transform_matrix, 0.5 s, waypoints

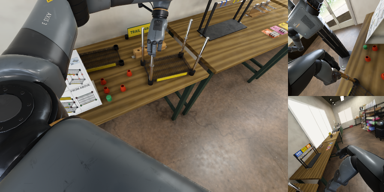R 465 -345 411, 59 61 -53, 72 -70 0, 96, tips 17 -13 122, 29 106 123, 6 107 125, -18 107 121. L 563 232 240, 3 0 -100, 95 32 3, 6, tips 17 -34 123, 24 -55 124, 6 -57 124, -14 -43 57. Base. Camera 110 32 643, 47 25 -85, 47 -88 0
right matrix: 0.368 0.718 0.590 0.465 0.385 -0.696 0.606 -0.345 0.846 0.004 -0.533 0.411; gripper: 0.096; thumb: 0.017 -0.013 0.122; index: 0.029 0.106 0.123; middle: 0.006 0.107 0.125; ring: -0.018 0.107 0.121
left matrix: -0.320 0.947 0.026 0.563 0.947 0.320 0.004 0.232 -0.005 0.026 -1.000 0.240; gripper: 0.006; thumb: 0.017 -0.034 0.123; index: 0.024 -0.055 0.124; middle: 0.006 -0.057 0.124; ring: -0.014 -0.043 0.057
base: 0.000 0.000 0.000

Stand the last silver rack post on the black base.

right matrix: 0.368 0.719 0.590 0.466 0.385 -0.695 0.607 -0.345 0.846 0.003 -0.533 0.411
left matrix: 0.243 0.970 0.022 0.565 0.970 -0.244 0.013 0.231 0.018 0.018 -1.000 0.236; gripper: 0.011; thumb: 0.017 -0.031 0.124; index: 0.024 -0.059 0.125; middle: 0.006 -0.060 0.124; ring: -0.013 -0.043 0.057
